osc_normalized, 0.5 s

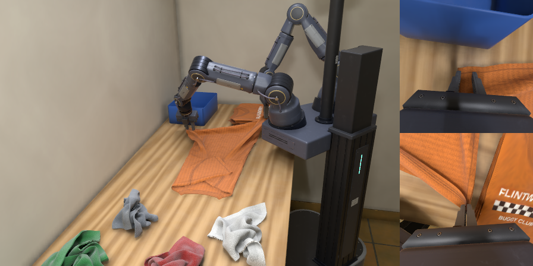R 334 14 92, 0 0 -100, 87 -50 0, 3. L 597 326 17, 24 -29 -93, -76 -65 1, 26. Base. Camera -960 1239 809, 77 -48 -41, -55 -83 -5

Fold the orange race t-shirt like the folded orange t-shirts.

[0.000, 0.000, 0.000, 0.000, 0.000, 0.000, 1.00, -0.023, -0.016, 0.000, 0.006, 0.000, 0.002, 0.68, 0.000, 0.000, 0.000]
